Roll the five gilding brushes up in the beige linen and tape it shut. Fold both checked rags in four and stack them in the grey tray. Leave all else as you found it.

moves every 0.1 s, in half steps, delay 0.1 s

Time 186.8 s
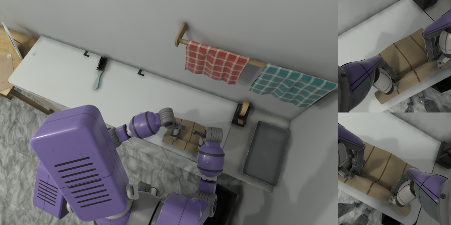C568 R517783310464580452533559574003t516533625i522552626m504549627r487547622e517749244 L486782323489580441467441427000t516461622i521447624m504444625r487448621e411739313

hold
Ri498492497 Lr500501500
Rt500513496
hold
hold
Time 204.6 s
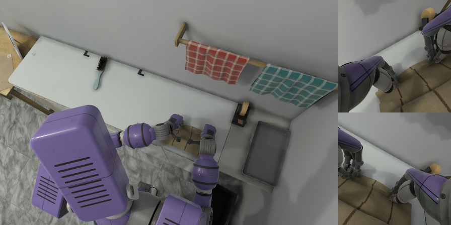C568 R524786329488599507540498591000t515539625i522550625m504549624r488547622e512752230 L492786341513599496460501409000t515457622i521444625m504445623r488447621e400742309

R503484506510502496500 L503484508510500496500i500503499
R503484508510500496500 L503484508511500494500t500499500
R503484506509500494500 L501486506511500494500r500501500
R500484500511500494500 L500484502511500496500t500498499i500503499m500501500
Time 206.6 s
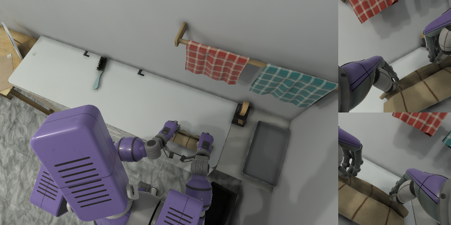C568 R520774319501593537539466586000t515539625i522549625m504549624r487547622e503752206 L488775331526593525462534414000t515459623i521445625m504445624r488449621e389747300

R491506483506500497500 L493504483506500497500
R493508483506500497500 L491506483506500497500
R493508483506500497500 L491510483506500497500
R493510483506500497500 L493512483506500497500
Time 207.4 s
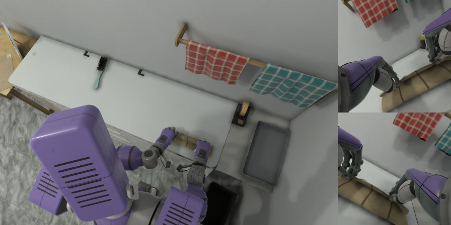C568 R517777313504590543537458583000t515539625i522549625m504549624r487547622e497749197 L485778325529590532463541417000t515459623i521445625m504445624r488449621e386748294

R500502500
hold
L500500500502500500500
Le501498506
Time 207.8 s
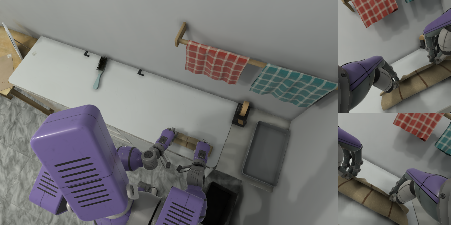C568 R517778312504590544537458583000t515539625i522549625m504549624r487547622e496749197 L485779325529590532463541417000t515459623i521445625m504445624r488449621e385748294

hold
hold
hold
hold
R499500496 L500500498498500500500
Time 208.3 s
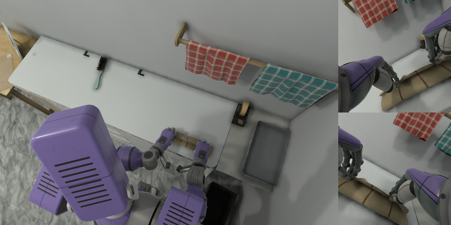C568 R517778312504590544537458583000t515539625i522549625m504549624r487547622e496749197 L485779325529590533463542417000t515459623i521445625m504445624r488449621e386748295

R499500494 L497500496
R499500492498500500500 L495500493496500501500
R496502489496498503500 L494502491496500503500
R496502487494498503500 L494502489496500503500
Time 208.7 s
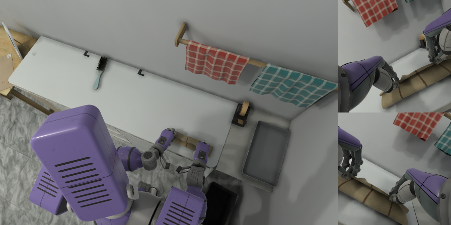C568 R516778311503591542537460584000t515539625i522549625m504549624r488547622e497748196 L484779323529591530463540416000t515459623i521445625m504445624r488449621e385748294

R496502489494500501500 L496502489494500501500
R494502489494500501500 L494502491494500501500
R494502489494500503500 L494502491494500503500
R496502489492500503500 L494502489492500503500
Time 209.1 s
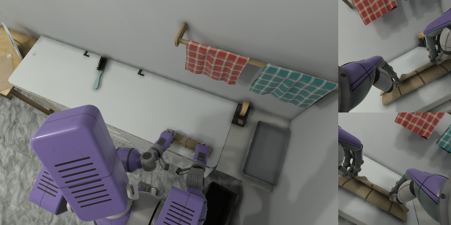C568 R515778308502592538538464585000t515539625i522549625m504549624r487547622e497748194 L483779321527592527462536414000t515459623i521445625m504445624r488449621e384748293

R496504489492500503500 L496502489492500503500
R496504490492500503500 L494504489493500505500
R496504490492500503500 L494504491492500503500
R497502492494500503500 L497502492492500503500
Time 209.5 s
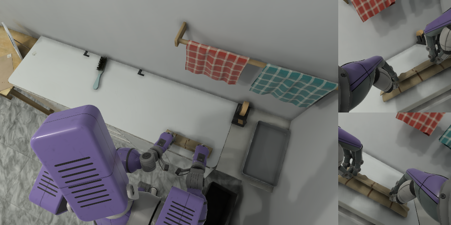C568 R514779305499594533538470587000t515539625i522549625m504549624r487547622e498747194 L482780318525595521462530413000t515459623i521445625m504445624r488449621e384748293

R497502494494500503500 L497502494
L499500496498500500500
hold
L500500500
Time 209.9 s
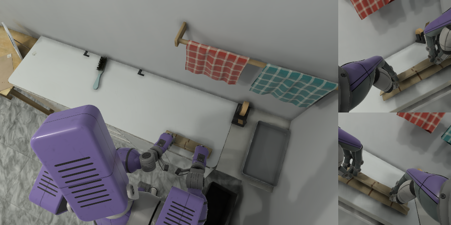C568 R514779305498595531539472588000t515539625i522549625m504549624r488547622e498747194 L481780317524595519461527412000t515459623i521445625m504445624r488449621e385749293

hold
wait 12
R500500498498500500500i498491496m500498499 L498500498498500502500m500499500
R500498498496500501500t501508496i498499499m500505500r499507501 L498498498496500503500t500504501i500497501m500495501r499494501
R499494496494500501500t500493499i500514502m500517501r499516501 L497494496494500503500t500514501i500488501m500487501r500488501
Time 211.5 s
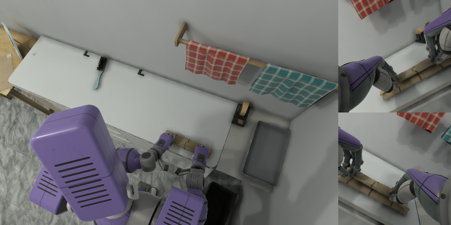C568 R514780304498595530539473588000t515539625i522549625m504549624r487547622e498748194 L481780317523596518461526412000t515459623i521445625m504444624r488449621e385749293

R497492494490500504500t500483499i500522501m500521501r500524500 L497494494490502504500t500520501i500483501m500485501r500478501
R497492496491500506500t501481500i500524500m500515501r500520500 L499492496490502504500i500485500m500488500r500484500
R500494498490500504500t500487500i499515498m500510500r501511499 L500492500490500504500i500492500e508496513
R500494498490500504500t500495500 L500492502491500506500r500497499
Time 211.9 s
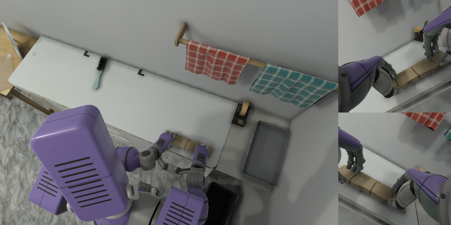C568 R513778303496597525540479589028t515525624i521567627m504568625r487570622e500748196 L481779316521597513460521411031t515476624i521430626m504430625r487429622e385748294

R498490498490500504500i500501499 L500492502491500506500m500499500
R498488498491500506500 L500490500490498504500
R500488498491500506500t500501500 L500486500490500504500
R500488498489500504500 L500484500491500506500
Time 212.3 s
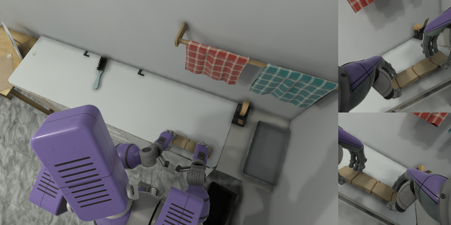C568 R513776303492598517540488591038t515520624i521573625m504573625r488573622e502749200 L481777316518598505460512409037t515479624i521427626m504427625r487426621e388748296

R500488498489500504500 L500484500491500506500
R500486498490500504500 L500484500490500504500
R499486496490500504500 L500484500490500504500
R497488496492500503500 L500488500492500503500
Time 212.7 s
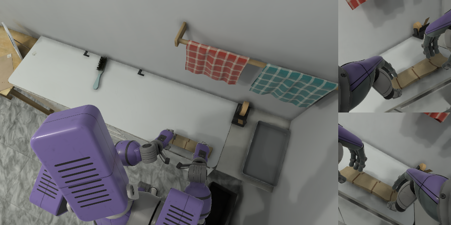C568 R513773302489599509541496591037t515521624i521573625m504573625r488573622e505751204 L480773316514599498459504409037t515479624i521427626m504427625r487426621e391748298

R498490498494500503500 L500490500494500503500
hold
R500498500
hold
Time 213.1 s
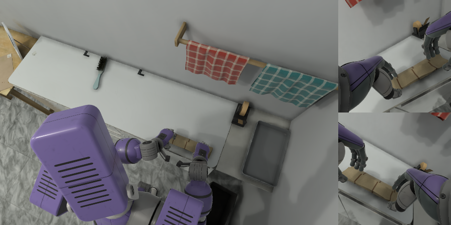C568 R512772301488599506541500591037t515521624i521573625m504573625r488573622e505751206 L480772315513599494459500409037t515479624i521427626m504427625r487426621e392747299

hold
R500502502 L500502502498500500500
R503506504496500501500 L501506504496500501500
R503510508494500503500 L503508506494500503500
R504510510494500503500 L505510507494500503500
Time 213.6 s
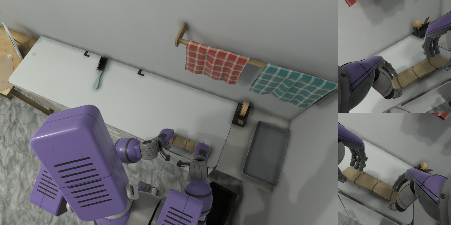C568 R513772302487599504541502591037t515521624i521573625m504573625r488573622e506751208 L480772316512599492459498409037t515479624i521427626m504427625r487426621e392747299

R503512508492500503500 L506510509492500503500
R503512508492500503500 L503510508492500503500
R503512508490500504500 L503512508490500504500
R503512508490500504500 L503512508490500504500
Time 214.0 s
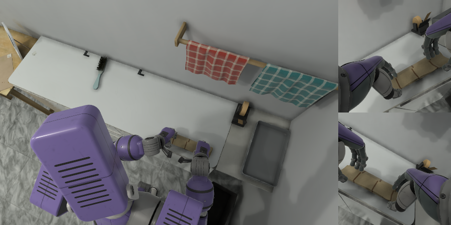C568 R513775303484599499541508591037t515521624i521573625m504573625r488573622e507752212 L481775317509599487459492409037t515479624i521427626m504427625r487426621e394747300

R501514506491500506500 L503512506490500504500
R501514504491500506500 L500514502490500504500e506496509
R500514502490500504500 L500514502490500504500
R500514500490500504500 L500514502492500503500
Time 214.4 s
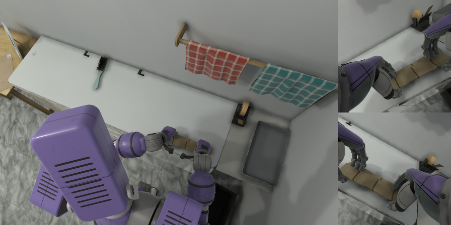C568 R513778304481598491540516590037t515521624i521573625m504573625r488573622e508753217 L482778318506598479460483410037t515479624i521427626m504427625r487426621e395747302

R500512498492500503500 L500512498492500503500
R499510494492500503500 L497510492492500503500
R496506490494500503500 L494506491494500503500
R494504489 L494504489496500503500
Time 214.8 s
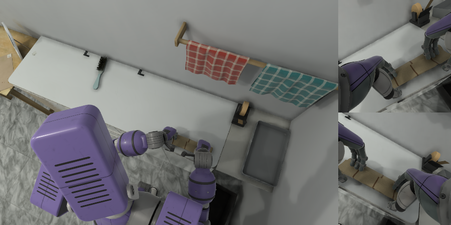C568 R513781303478596485540523589037t515521624i521573625m504573625r488573622e509753218 L481780317504596474460477411037t515479624i521427626m504427625r487426621e396747301

R494504487498500500500 L494504487
R494504487496500501500 L496504487498500500500
R494502487 L494502487496500501500
R494502487 L494502487
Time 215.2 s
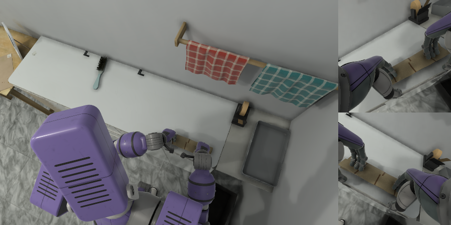C568 R512781300478596483539525588037t515521624i521573625m504573625r488573622e508753215 L480781314503596472461475411037t515479624i521427626m504427625r487426621e395747300

R496502490498500500500 L496502490
R497502492 L497502492
hold
hold
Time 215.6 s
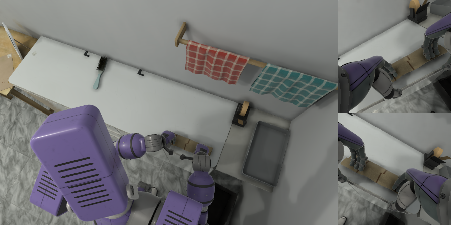C568 R511782298477596482539526588037t515521624i521573625m504573625r488573622e508752214 L479781312503596471461474412037t515479624i521427626m504427625r487426621e394748299

hold
R500496500502500500500t500501500i500501500r500497500 L502496500t500498500i500502500m500501500r500505500
R500492500504500499500t500506499i500498500m500499500r500495500 L502492500502500500500t500493499i500505499m500502500r500507500
R500488500506500499500t500502500i500499500m500498500r500499500 L500488500506500499500t500498500i500502500m500501500r500503500
R500484500508500497500t500503500m500499500r500498500 L500484500508500497500m500501500r500498500
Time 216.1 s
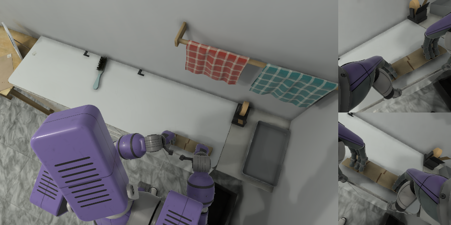C568 R511781298478596484539524589036t515522624i521573625m504573625r488571622e508752213 L479780312503596472461475412034t515477624i521429625m504428625r487431622e395748299

R500482502510500496500t501507499i500497500m500497500r500498500 L500484502510500496500
R503484504511500496500t500499500i500501500m500499500r500499500 L501486504511500496500
R503488506515500493500i500500501r500502500 L503490506515500493500t500501500
R503494508519500491500r500503500 L503494506519500493500
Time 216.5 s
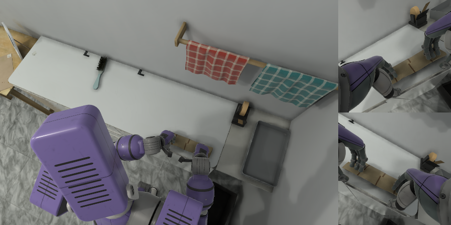C568 R511777299481598492540515590029t515526624i521571625m504570625r488569622e507752210 L480777313506598480460484410032t515477624i521429626m504429625r487429622e393748299

R504498510519500493500i500499500 L504498510519500493500
R506500513517500493500 L506502513519500491500
R506502513517500493500 L506502513517500491500
R506502513517500493500 L506502513515500493500
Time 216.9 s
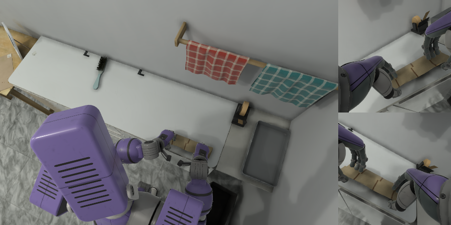C568 R512776302486599504540502591032t515523624i521571625m504571625r488571622e505751206 L481776316512599493459498409033t515477624i521429626m504429625r487429622e391748298

R506502513517500493500 L506502513515500493500e492496503
R506502513517500491500 L504502513517500493500
R504502510519500491500 L504502511519500491500
R503504508521500490500 L503504508521500490500
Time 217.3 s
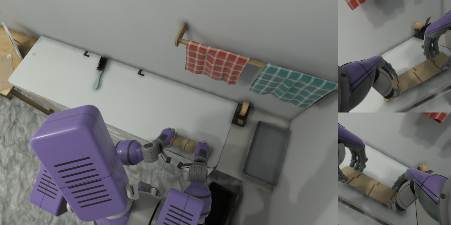C568 R514777305493598518540486591033t515523624i521571625m504571625r488571622e502750201 L482777320518598507460514409033t515477624i521429626m504429625r487429622e389747297

R503510506521500490500 L503508504521500490500
R501516504521500492500 L503514504521500490500
R501516504519500493500 L503518504519500491500
R502518502519500491500 L501518504519500491500
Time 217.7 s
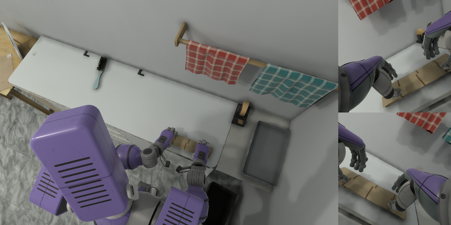C568 R515779307499594533538470587033t515523624i521571625m504571625r488571622e498748195 L483779321525594522461530413033t515477624i521429626m504429625r487429622e386748294

R502518502519500491500 L501516504519500491500
R501516504519500493500 L503516504519500493500e495502493
R501510506515500495500 L503512504513500494500
R503508506508502497500 L503506506508500497500
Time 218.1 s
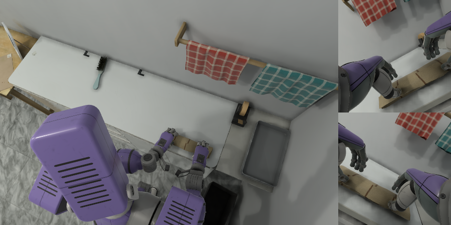C568 R515782308504589546536455582032t515523624i521571625m504571625r488571622e493747192 L484782322530589535463544418033t515477624i521429626m504429625r487429622e384749292

L501504504
R500502502502500500500t500499501
hold
hold
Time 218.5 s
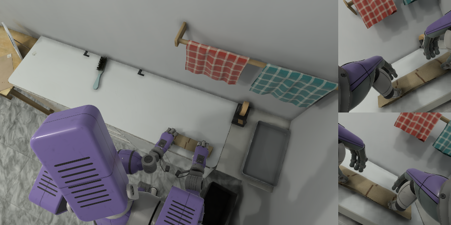C568 R516783309506587549536453581032t515523624i521571625m504571625r488571622e492747193 L484783323531588536464546419033t515477624i521429626m504429625r487429622e384749292

hold
Rt500498500
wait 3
Lt500501501
hold
Rt499499500
hold
hold
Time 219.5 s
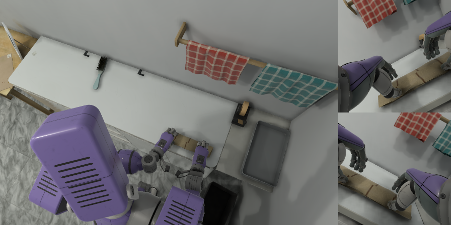C568 R516783309505587548536453581033t515523624i521571625m504571625r488571622e492747193 L484783323531588536464546419034t515478625i521429626m504429625r487429622e384749292

hold
R500498500496500501500 L500496500498500500500t500500499
R500494500492500501500 L500494498494500501500
R500488498490500504500 L500490498490500504500
R497486496487500506500t500501500 L500486498487500506500
